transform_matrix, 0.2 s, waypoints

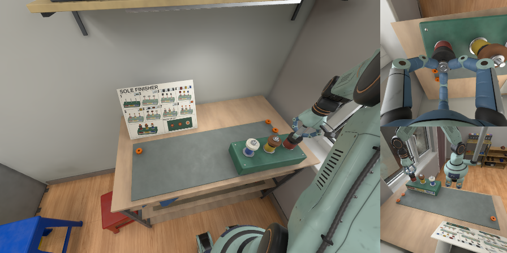R 347 -383 988, 0 1 -100, 58 81 1, 21, tips 0 -20 132, 16 9 132, -15 9 132. Base. Camera 47 194 1534, 63 -13 -76, -21 -98 0
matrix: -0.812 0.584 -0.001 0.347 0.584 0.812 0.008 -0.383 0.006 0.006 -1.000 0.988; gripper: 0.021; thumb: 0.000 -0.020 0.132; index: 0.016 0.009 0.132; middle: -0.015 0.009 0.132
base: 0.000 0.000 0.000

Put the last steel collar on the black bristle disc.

matrix: -0.812 0.584 0.000 0.347 0.584 0.812 0.007 -0.383 0.004 0.006 -1.000 0.978; gripper: 0.007; thumb: 0.000 -0.017 0.131; index: 0.012 0.007 0.130; middle: -0.011 0.007 0.130
